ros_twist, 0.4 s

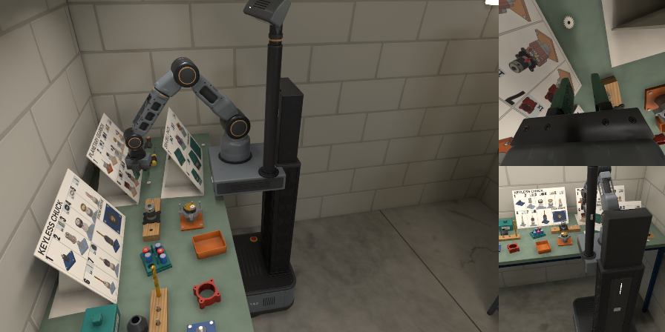R 479 60 108, -3 -7 -100, -98 20 1, 32. Base. Camera 253 1312 915, -16 -83 -54, -98 19 1

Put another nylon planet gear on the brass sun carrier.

twist: {linear: {x: -0.016, y: -0.140, z: -0.103}, angular: {x: 0.13, y: -0.01, z: 0.42}}
gripper: {position: 0.032}
cmd_vel: {linear: {x: 0.000, y: 0.000}, angular: {z: 0.000}}
